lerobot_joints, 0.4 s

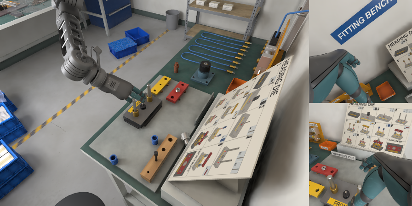R joints -44 14 43 107 -96 69 141, 210 -445 168, -2 49 -87, 100 3 -1, 88, tips 15 -5 124, 23 98 125, 6 98 125, -10 40 66. L joints 92 16 -85 112 57 -97 92, 456 -57 496, 0 0 -100, -100 0 0, 96, tips 15 12 123, 21 -106 124, 4 -106 125, -13 -107 122. Torso joints 627. Camera 571 -803 658, -39 55 -74, 83 56 -3
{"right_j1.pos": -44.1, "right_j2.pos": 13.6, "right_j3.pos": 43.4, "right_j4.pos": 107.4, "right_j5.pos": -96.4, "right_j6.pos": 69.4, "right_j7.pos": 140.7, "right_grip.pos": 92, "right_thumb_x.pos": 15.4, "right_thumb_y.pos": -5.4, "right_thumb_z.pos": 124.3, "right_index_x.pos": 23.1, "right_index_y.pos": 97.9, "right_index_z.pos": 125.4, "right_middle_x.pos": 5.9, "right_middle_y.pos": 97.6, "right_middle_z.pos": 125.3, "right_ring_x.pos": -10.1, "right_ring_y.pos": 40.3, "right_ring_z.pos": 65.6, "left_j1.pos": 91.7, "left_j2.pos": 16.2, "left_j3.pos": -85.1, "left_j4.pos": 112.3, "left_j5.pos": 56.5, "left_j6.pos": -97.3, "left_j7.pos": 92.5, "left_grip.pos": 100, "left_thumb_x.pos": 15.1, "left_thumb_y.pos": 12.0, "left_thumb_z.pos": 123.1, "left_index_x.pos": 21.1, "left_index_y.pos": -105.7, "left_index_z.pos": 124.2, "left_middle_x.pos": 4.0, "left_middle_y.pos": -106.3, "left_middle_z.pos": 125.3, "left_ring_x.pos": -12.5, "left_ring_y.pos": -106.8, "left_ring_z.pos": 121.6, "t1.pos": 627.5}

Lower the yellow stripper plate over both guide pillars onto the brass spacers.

{"right_j1.pos": -44.0, "right_j2.pos": 22.7, "right_j3.pos": 36.4, "right_j4.pos": 109.5, "right_j5.pos": -96.1, "right_j6.pos": 77.6, "right_j7.pos": 128.5, "right_grip.pos": 64, "right_thumb_x.pos": 15.4, "right_thumb_y.pos": 12.5, "right_thumb_z.pos": 124.2, "right_index_x.pos": 23.4, "right_index_y.pos": 85.8, "right_index_z.pos": 125.1, "right_middle_x.pos": 5.9, "right_middle_y.pos": 86.5, "right_middle_z.pos": 124.9, "right_ring_x.pos": -10.1, "right_ring_y.pos": 40.1, "right_ring_z.pos": 65.2, "left_j1.pos": 91.7, "left_j2.pos": 16.2, "left_j3.pos": -85.1, "left_j4.pos": 112.3, "left_j5.pos": 56.5, "left_j6.pos": -97.3, "left_j7.pos": 92.5, "left_grip.pos": 100, "left_thumb_x.pos": 15.1, "left_thumb_y.pos": 12.0, "left_thumb_z.pos": 123.1, "left_index_x.pos": 21.1, "left_index_y.pos": -105.7, "left_index_z.pos": 124.2, "left_middle_x.pos": 4.0, "left_middle_y.pos": -106.3, "left_middle_z.pos": 125.3, "left_ring_x.pos": -12.5, "left_ring_y.pos": -106.8, "left_ring_z.pos": 121.6, "t1.pos": 627.5}
